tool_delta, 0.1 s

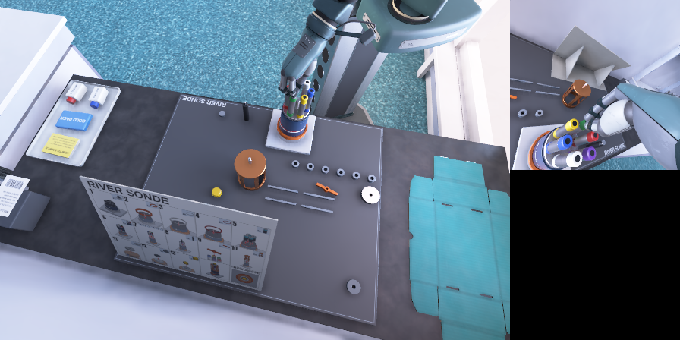R 86 489 400, -1 100 -1, -79 -1 -61, 0, tips 15 41 124, 24 52 126, 6 50 124. Base. Camera 732, -2 93 36, 100 2 0

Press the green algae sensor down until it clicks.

R501499512501500500500t500507498i499496499m500499500 B500500500
